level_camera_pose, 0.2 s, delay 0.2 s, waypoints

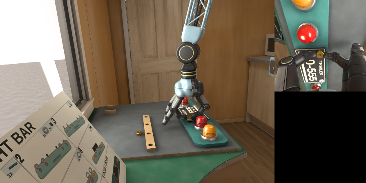R 193 339 757, -1 100 0, -100 -1 8, 17, tips 0 -22 157, 30 107 171, 0 18 159, -30 94 176. Base. Camera 381, -2 26 97, 100 9 0
R548585439499600500400499508017t500500500i500500500m500500500r500500500 B500500500

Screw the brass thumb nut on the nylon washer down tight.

R548585439499600500410499544000t500515492i500501499m500476486
